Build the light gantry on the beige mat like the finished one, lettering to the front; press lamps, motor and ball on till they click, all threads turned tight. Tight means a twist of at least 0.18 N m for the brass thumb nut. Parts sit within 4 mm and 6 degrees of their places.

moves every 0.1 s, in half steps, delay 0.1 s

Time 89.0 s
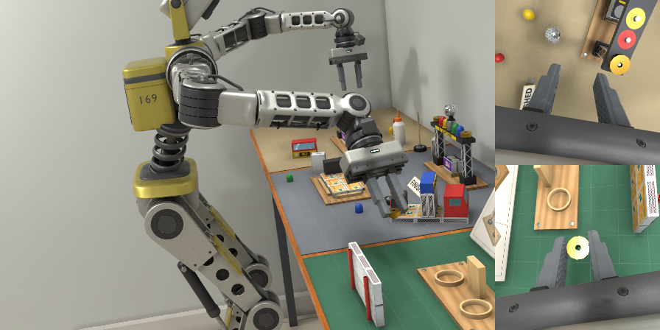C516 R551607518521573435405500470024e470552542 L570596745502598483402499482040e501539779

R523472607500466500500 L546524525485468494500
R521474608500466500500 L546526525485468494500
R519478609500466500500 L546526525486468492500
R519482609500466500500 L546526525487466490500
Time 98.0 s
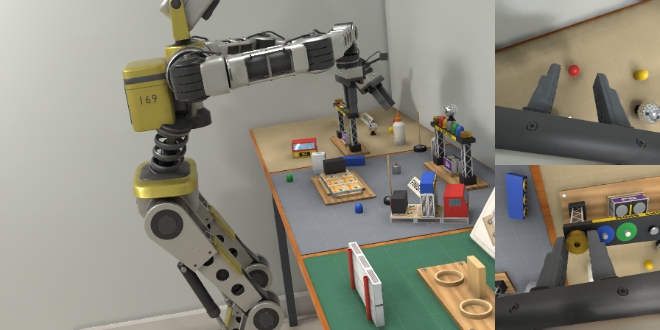C516 R561602696501600500494500600024e533548629 L602618763550582472452500412040e504557777

R500500500500610500500
R500500500500612500500
R500500500501612498500
R500500500501610498500
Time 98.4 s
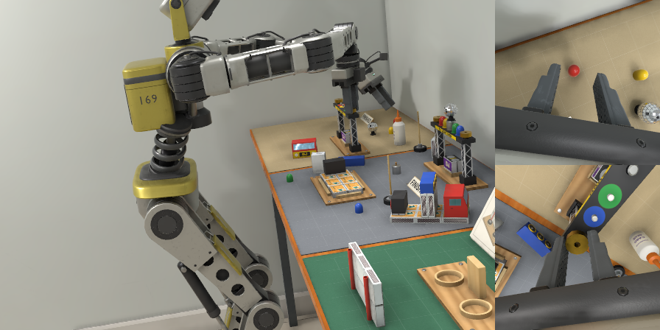C516 R561602696500600499570501572024e533548630 L602618763550582472452500412040e504557777

R502500501501610498500
R502500501500612500500
R502500501501612498500
R502500501501610498500
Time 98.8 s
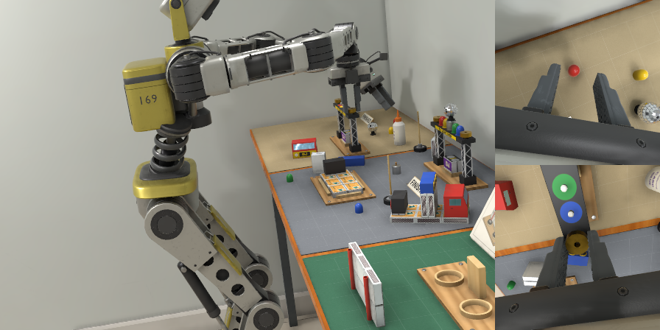C516 R561602696499600499600501508024e533548630 L602618763551582472452500412040e504557777

R502500501501610498500
R502500501500612500500
R500500500498612499500
R500500500498610499500
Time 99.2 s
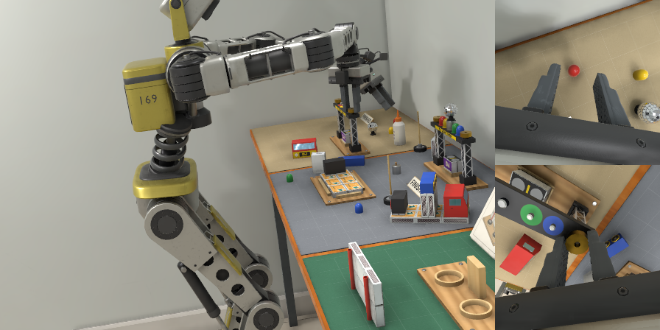C516 R561602696499600500565500424024e533547630 L602618763550582472452500412040e504557777

R500500500500610500500
R500500500500612500500
R500500500500612500500
R500500500498610499500
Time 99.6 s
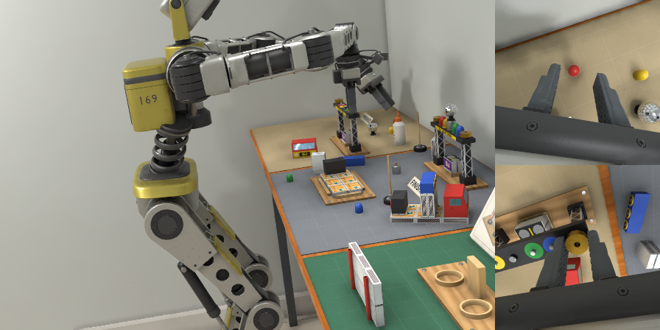C516 R561602696499600500488500401024e533547630 L602618763550582472452500412040e504557777

R500500500500610500500
R500500500500610500500
R500500500500612500500
R500500500500588500500
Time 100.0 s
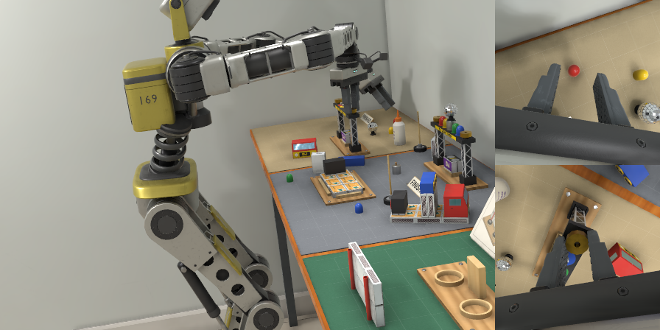C516 R561602696500600500419500441024e533546630 L602618763550582472452500412040e504557777

R500500500500542500500
hold
hold
R500500500500500500510
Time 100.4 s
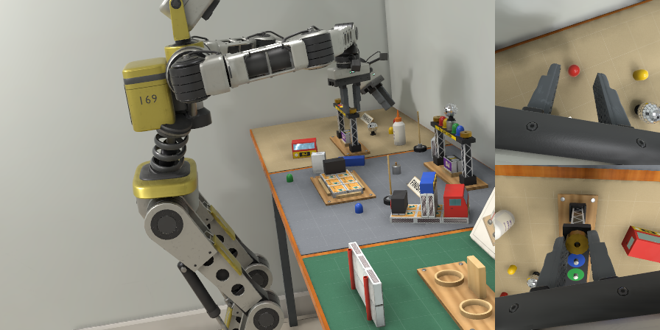C516 R561602696500600500406500467024e533546630 L602618763550582472452500412040e504557777

R500500500500500500508
hold
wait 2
R500496500
R500494500500492500500
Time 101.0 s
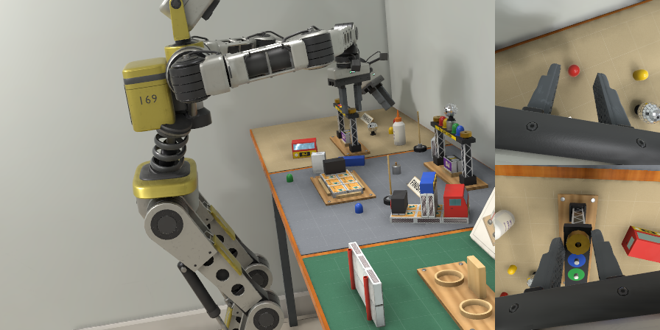C516 R561602696500600500406500467032e533546630 L602618763550582472452500412040e504557777

R500494500500454500500
R500498500500414500500
R500500500500394500500
R500500500500390500500
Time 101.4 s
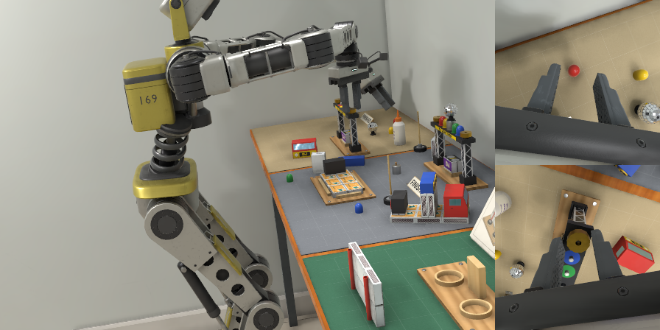C516 R561601696500600500422500438032e532546630 L602618763550582472452500412040e504557777

R500500500500388500500
R500500500500388500500
R500500500500390500500
R500500500502390501500
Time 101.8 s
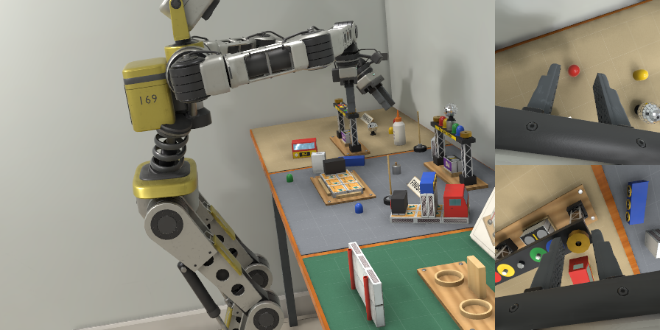C516 R561601696500600500493500400032e533546630 L602618763550582472452500412040e504557777

R500500500502388501500
R501500498500390500500
R500500500500390500500
R499500502500388500500
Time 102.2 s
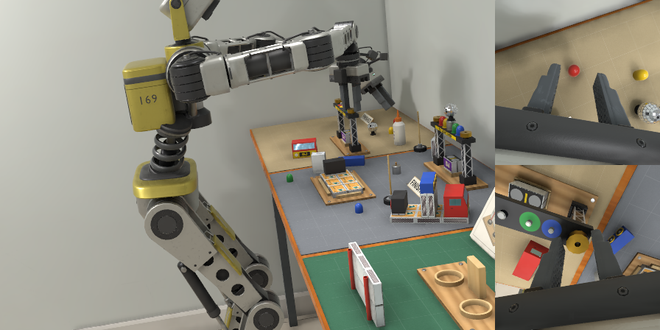C516 R561601696500600500569500427032e533547630 L602618763550582472452500412040e504557777

R500500500500388500500
R500500500500390500500
R500500500500390500500
R500500500500390500500
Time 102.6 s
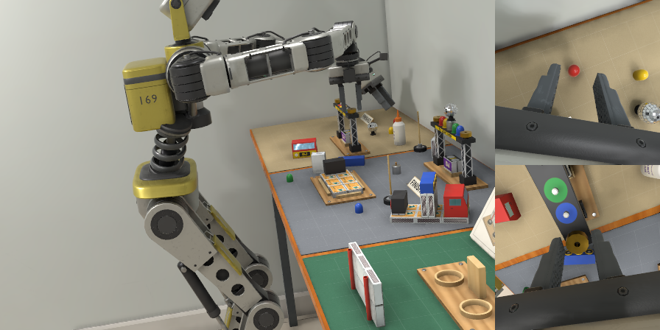C516 R561601696500600499600500492032e533547630 L602618763550582472452500412040e504557777

R501500498502390501500
R501500498502388501500
R500500500500388500500
R499500502500390500500
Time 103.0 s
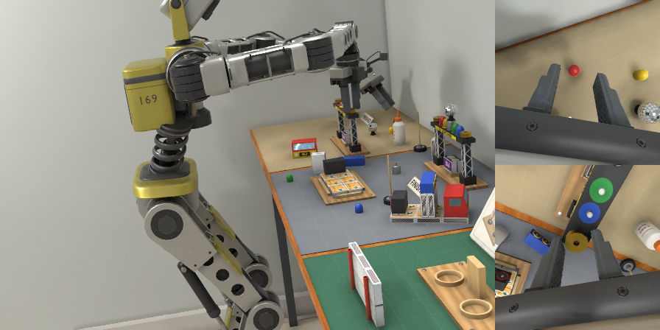C516 R561601696500600500566500575032e533548629 L602618763550582472452500412040e504557777

R499500502500390500500
R500502500500394500500
R500504500500420500500
R500506500500450500500
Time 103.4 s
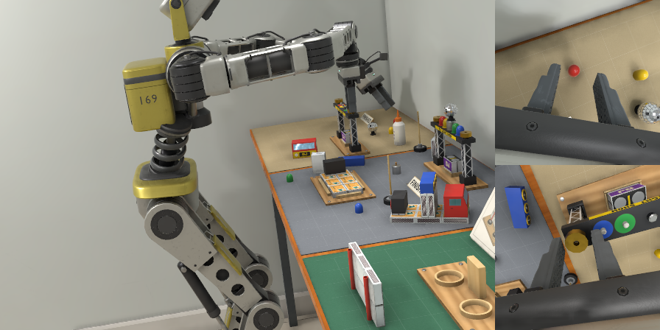C516 R561601696500600500491500600032e533548629 L602618763550582472452500412040e504557777

R500506500500476500500
hold
R500500500
R500500500500500500500
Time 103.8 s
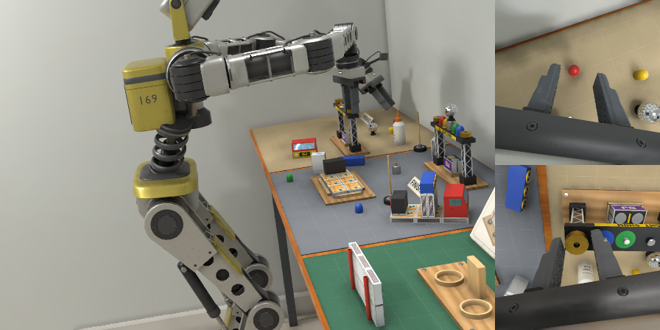C516 R561602696500600500468500595032e533548629 L602618763550582472452500412040e504557777

hold
R500500500500500500483
hold
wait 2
R500500500500508500500
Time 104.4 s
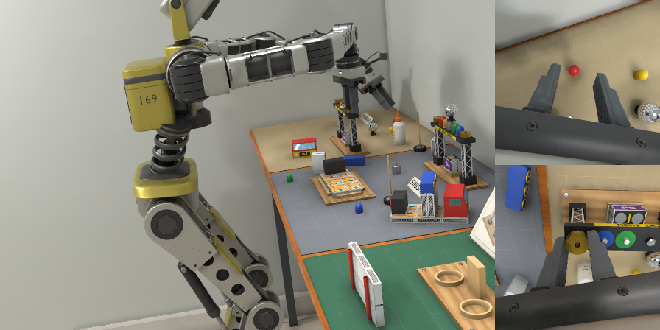C516 R561602696500600500468500595024e533548629 L602618763550582472452500412040e504557777

R500500500500546500500
R500500500500588500500
R500500500500606500500
R500500500500610500500
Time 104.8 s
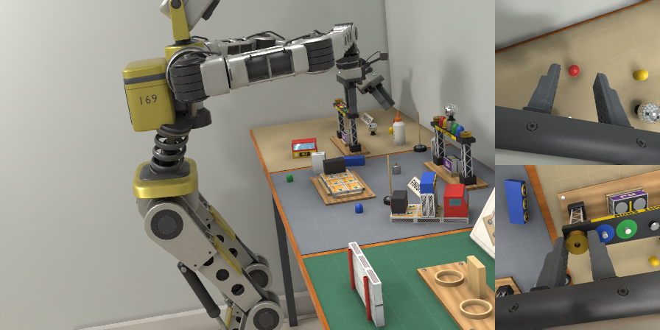C516 R561602696500600500501500600024e533548629 L602618763550582472452500412040e504557777

R500500500500612500500
R500500500500612500500
R500500500500610500500
R500500500500610500500
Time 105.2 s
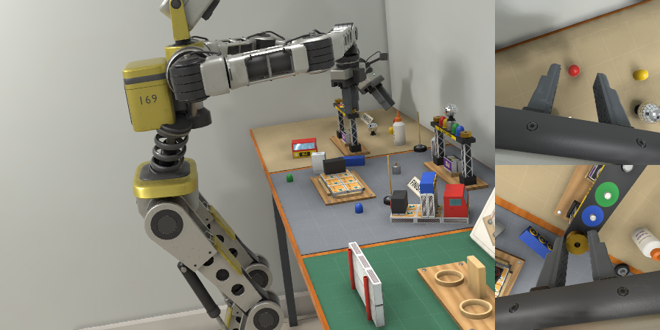C516 R561602696500600500574500567024e533548629 L602618763550582472452500412040e504557777

R500500500500610500500
R500500500500612500500
R500500500500612500500
R500500500500610500500
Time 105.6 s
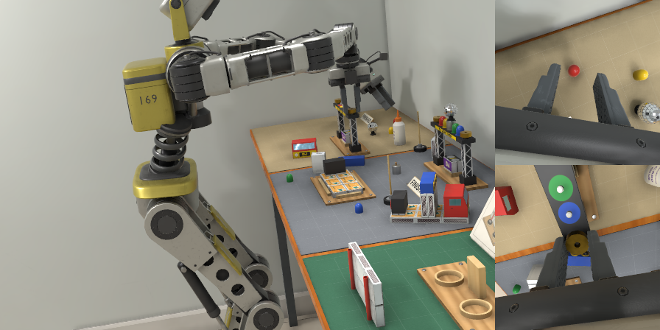C516 R561602696500600500600500491024e533548629 L602618763550582472452500412040e504557777

R500500500500610500500
R500500500500612500500
R502500501500612500500
R502500501498610499500
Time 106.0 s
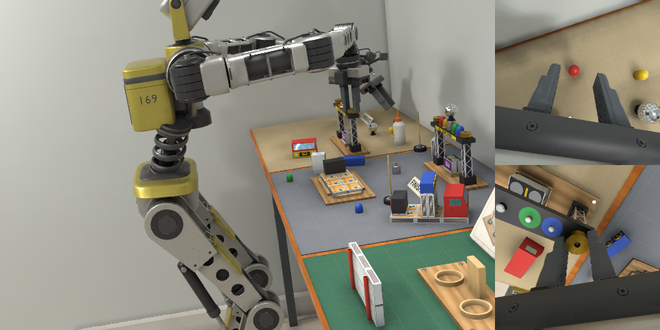C516 R561602696500600500560500420024e533548629 L602618763550582472452500412040e504557777

R500500500498610499500
R500500500500612500500
R501500498500612500500
R500500500500610500500
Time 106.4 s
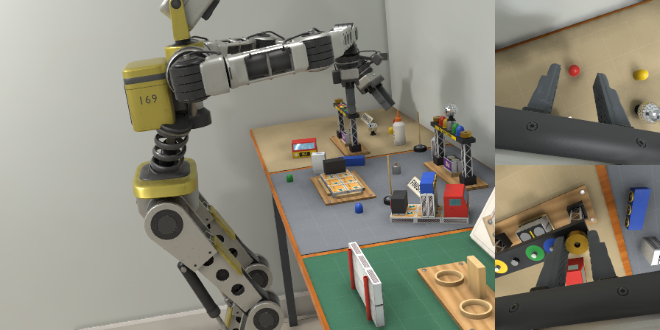C516 R561602696500600500482500402024e533547629 L602618763550582472452500412040e504557777

R500500500498610499500
R500500500498612499500
R500500500500612500500
R501500498500602500500
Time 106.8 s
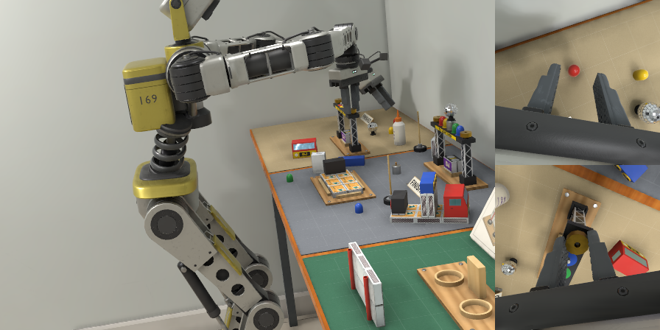C516 R561602696500600500415500447024e533546630 L602618763550582472452500412040e504557777

R501500498500564500500
R500500500500524500500
hold
hold
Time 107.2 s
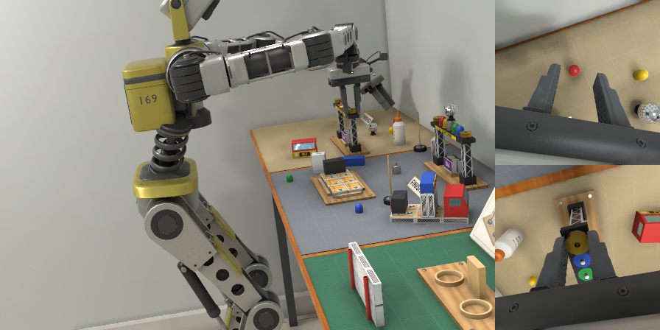C516 R561602696500600501400500493024e533546629 L602618763551582472452500412040e504557777

R500500500500500500510
R500500500500500500508
hold
hold
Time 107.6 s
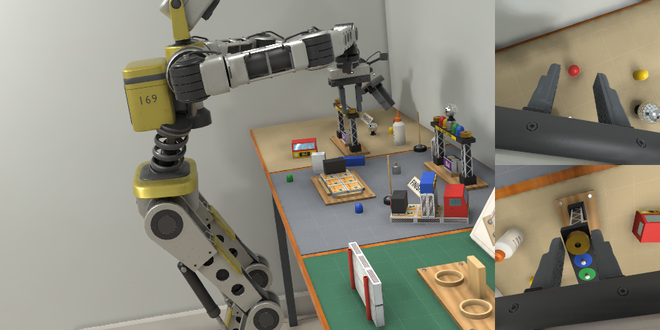C516 R561602696500600500400500494032e533546629 L602618763550582472452500412040e504557777

R500498500
R500494500
R500492500500492500500
R500494500500456500500
R500498500500418500500
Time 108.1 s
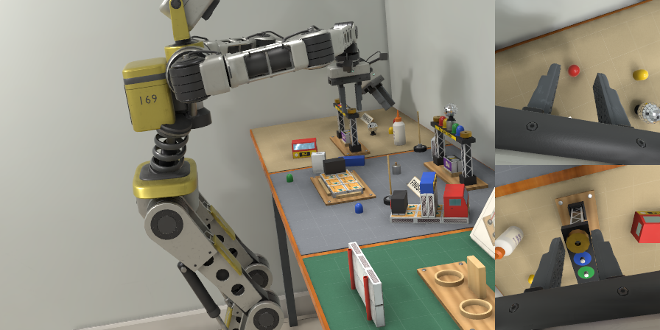C516 R561601696500600500401500487032e533546629 L602618763550582472452500412040e504557777

R500500500500400500500
R498500499500396500500
R498500499500394500500
R500500500500394500500
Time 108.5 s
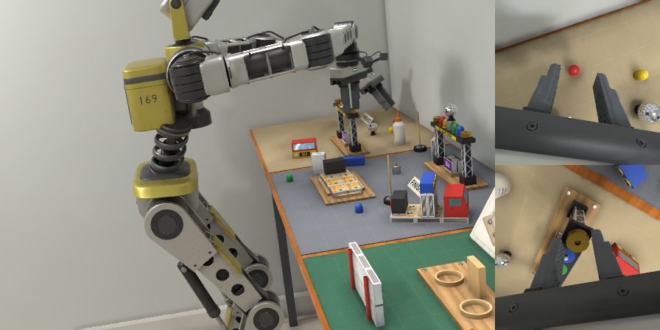C516 R561601696500600500435500424032e533546629 L602618763550582472452500412040e504557777

R502500501500396500500
R500500500500396500500
R500500500501394498500
R500500500501394498500
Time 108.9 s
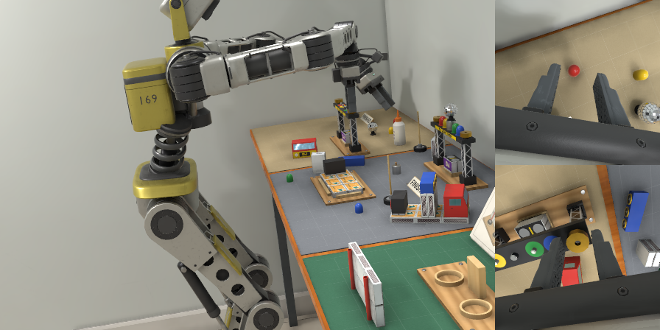C516 R561601696500600500508500400032e533546630 L602618763550582472452500412040e504557777

R500500500500396500500
R500500500500396500500
R500500500500394500500
R501500498500394500500
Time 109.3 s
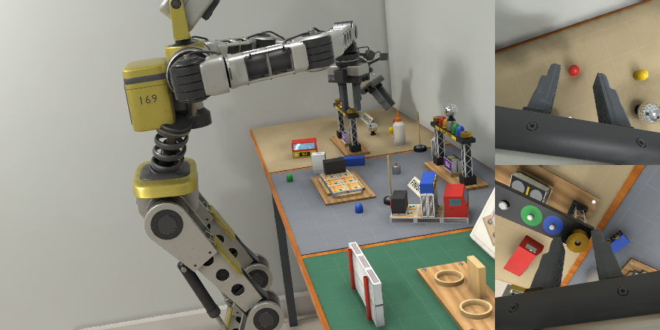C516 R561601696500600500576500436032e533547629 L602618763550582472452500412040e504557777

R500500500500396500500
R500500500500396500500
R500500500500394500500
R500500500500394500500
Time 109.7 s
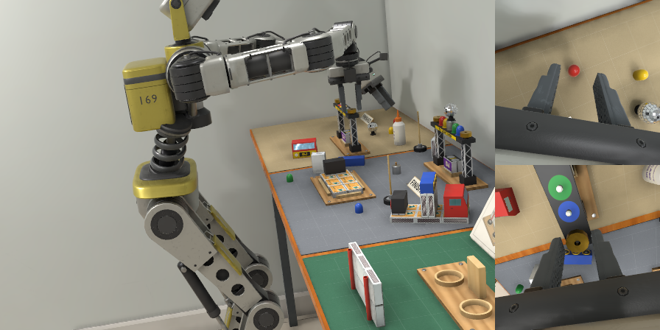C516 R561601696500600500600500499032e533547629 L602618763550582472452500412040e504557777

R500500500500396500500
R500500500500396500500
R500500500500394500500
R500500500500394500500
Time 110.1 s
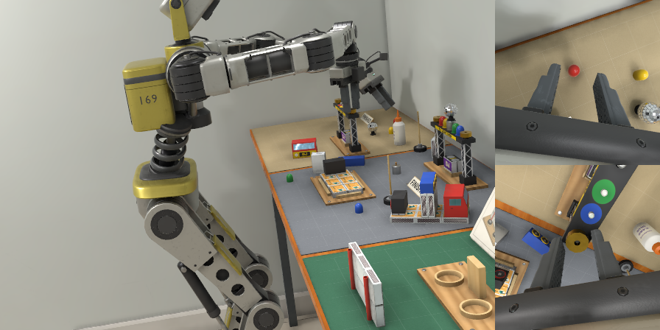C516 R561601696500600500564500577032e533548629 L602618763550582472452500412040e504557777

R500500500500396500500
R500500500500396500500
R500500500500394500500
R500502500500400500500
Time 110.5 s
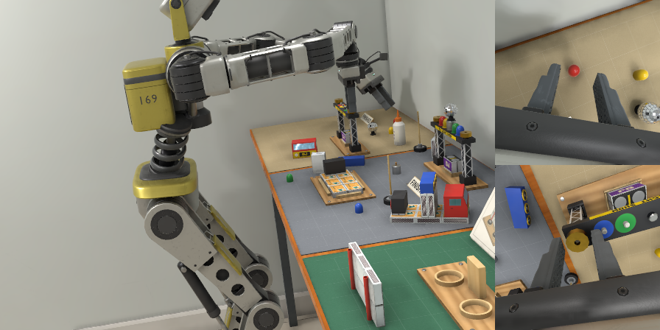C516 R561601696500600500491500600032e533548629 L602618763550582472452500412040e504557777

R500506500500424500500
R500508500500450500500
R500506500500476500500
hold
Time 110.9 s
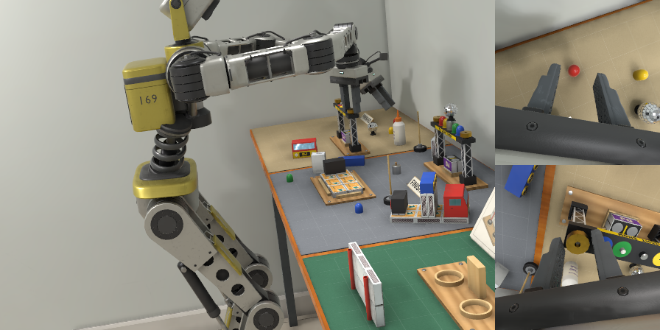C516 R561602696500600501444500583032e533549629 L602618763550582472452500412040e504557777

hold
R500500500500500500483
hold
hold
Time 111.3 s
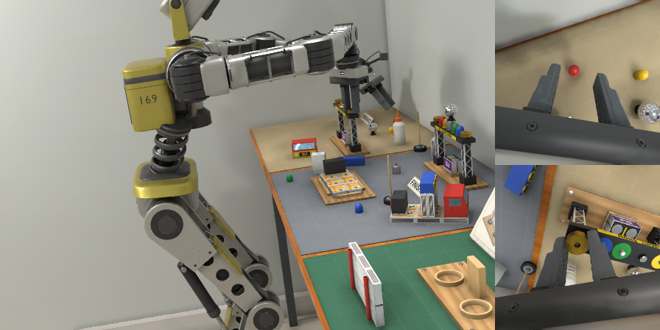C516 R561602696500600501443500582024e533549629 L602618763550582472452500412040e504557777

hold
R500500500500508500500
R500500500500546500500
R500500500500588500500
R500500500500606500500
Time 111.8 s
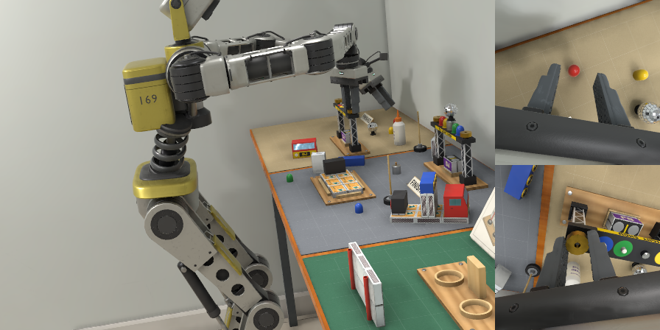C516 R561602696500600501456500590024e533549629 L602618763550582472452500412040e504557777

R500500500500610500500
R500500500500612500500
R500500500500612500500
R500500500500610500500
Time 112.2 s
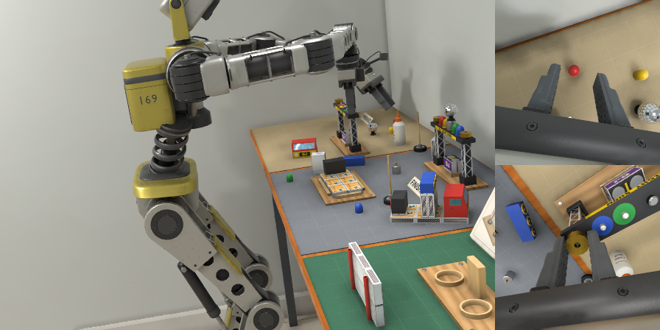C516 R561602696500600500535500594024e533548629 L602618763550582472452500412040e504557777

R500500500500610500500
R500500500500612500500
R500500500500612500500
R500500500500610500500
